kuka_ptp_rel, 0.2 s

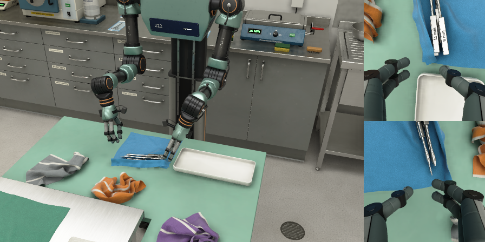R joints 7 -7 97 11 -90 -2, 505 -128 925, 22 31 -92, 97 1 24, 30, tips 0 -27 145, 12 20 146, -12 20 146. L joints 13 -6 89 14 -91 3, 527 122 921, 18 -34 -93, -98 -4 -17, 48, tips 0 33 145, 12 -32 147, -12 -32 146. Torso joints 861. Base. Camera 1686 537 1884, -80 -25 -55, -31 95 1

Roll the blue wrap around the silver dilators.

R: PTP_REL {A1 1.82, A2 -0.67, A3 -0.52, A4 -4.91, A5 -3.97, A6 0.98}
R: GRIP(22.3)
R: SET_thumb({thumb_x 0.0, thumb_y 1.8, thumb_z -0.4})
R: SET_index({index_x 0.0, index_y 1.5, index_z 0.5})
R: SET_middle({middle_x 0.0, middle_y 2.4, middle_z 0.5})
L: PTP_REL {A1 2.36, A2 -1.18, A3 -1.81, A4 -5.77, A5 -2.59, A6 2.27}
L: GRIP(47.8)
